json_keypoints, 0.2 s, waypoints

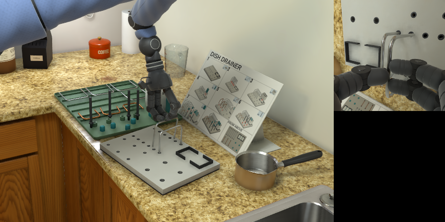R 690 -366 126, -9 -39 -92, 21 89 -40, 0, tips 0 -12 158, 15 9 160, -15 9 160. Base. Camera -488 -1189 839, 74 52 -43, 59 -81 4
{"arm": {"points": [700.9, -319.7, 235.7, 688.3, -375.2, 129.6, 692.5, -357.3, 121.6], "thumb": [0.0, -12.1, 158.4], "index": [15.2, 9.1, 159.6], "middle": [-15.2, 8.9, 159.8]}, "base": [0.0, 0.0, 0.000]}

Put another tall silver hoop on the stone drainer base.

{"arm": {"points": [700.0, -324.5, 235.1, 687.3, -380.1, 129.0, 691.5, -362.0, 121.0], "thumb": [0.0, -9.7, 157.0], "index": [15.2, 7.1, 158.6], "middle": [-15.2, 5.4, 157.9]}}
